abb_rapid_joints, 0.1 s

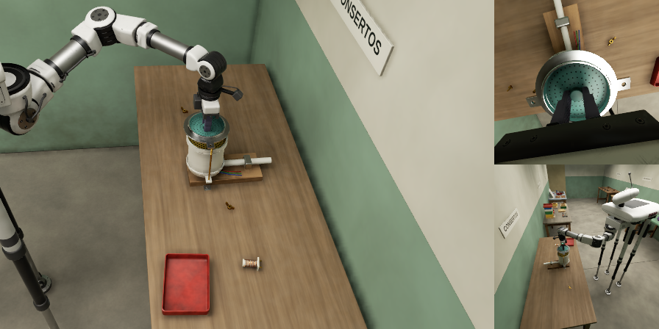R joints -30 107 89 94 74 91 -43, 746 -165 246, 0 1 -100, -36 -93 -1, 22. Torso joints 676. Base. Camera 182 -1041 1200, 45 52 -73, 83 -54 13
MoveAbsJ [-29.8,106.6,89.0,93.5,73.6,90.6,-42.9], vmax, fine, tool0;
g_MoveTo 22.2;
Set_torso [675.9];
Set_base [0.0,0.0,0.0];

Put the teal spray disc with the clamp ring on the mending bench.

MoveAbsJ [-28.7,108.1,87.7,96.3,71.9,90.9,-47.0], vmax, fine, tool0;
g_MoveTo 0.0;
